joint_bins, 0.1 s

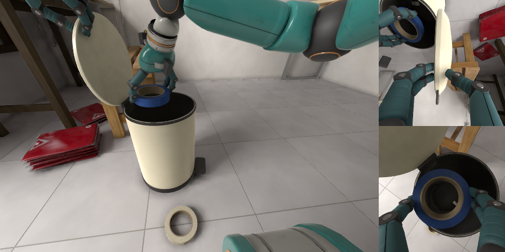R joints 100 44 -56 112 42 -84 138, 605 18 407, 42 27 -87, 55 -84 1, 100, tips 0 -59 146, 12 57 148, -12 58 147. L joints 93 72 -27 130 60 -88 -35, 622 161 567, 59 -22 -78, 27 96 -7, 16, tips 0 14 143, 12 -19 146, -12 -19 146. Torso joints 18. Camera 187 -17 560, 81 -15 -56, -19 -98 0

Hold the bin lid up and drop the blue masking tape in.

126 128 129 118 127 135 124 172 128 128 128 128 128 128 128 128 128 128 128 128 128 128 128 128 2 128 128 128 128 128 128 128 128 128 128
